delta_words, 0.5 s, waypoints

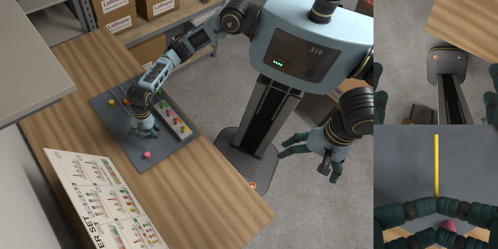R -130 917 510, 0 99 -15, 99 -2 -13, 0, tips 19 -5 108, 19 6 108, -19 6 109, -19 -6 109. L 333 595 270, 0 100 0, -88 0 48, 112, tips 19 66 131, 19 -66 131, -19 -66 131, -19 66 131. Base. Camera 965, 3 85 53, 100 -4 0

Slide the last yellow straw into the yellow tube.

R right 56 up 105 away 12 tipnear 49 ccw 2 tipright 2 open 1t500505497i500493495m500492494r500508494 L away 1 tipaway 0 B500500500
